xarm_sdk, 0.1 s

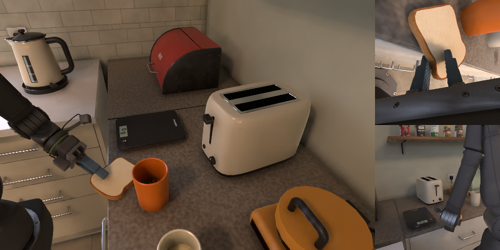R 262 82 10, 66 -47 -58, 31 -54 78, 25. Camera 368 -362 471, 23 77 -59, 96 -28 1
arm.set_servo_cartesian([261.9, 82.2, 10.4, 126.7, -12.3, 45.7])
arm.set_gripper_position(192)

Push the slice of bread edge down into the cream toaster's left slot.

arm.set_servo_cartesian([260.3, 86.0, 18.4, 126.7, -12.3, 45.7])
arm.set_gripper_position(115)
